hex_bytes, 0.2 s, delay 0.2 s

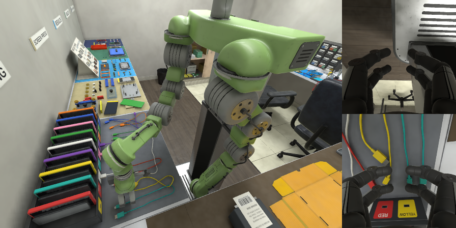R -146 634 277, -4 100 0, 28 1 -96, 21, tips 19 -18 131, 18 19 130, -18 18 131, -18 -18 131. L 239 1033 397, 25 96 9, -35 0 94, 30, tips 18 23 147, 18 -23 147, -18 -23 147, -18 23 147. Base. Camera 1495, 3 63 78, 100 -4 0

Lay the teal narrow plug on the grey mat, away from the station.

7DD81B8037FE7FF7CDD67800800800800800800800800800800800800800800800800800800C26800800800800800800800800800800800800800800800
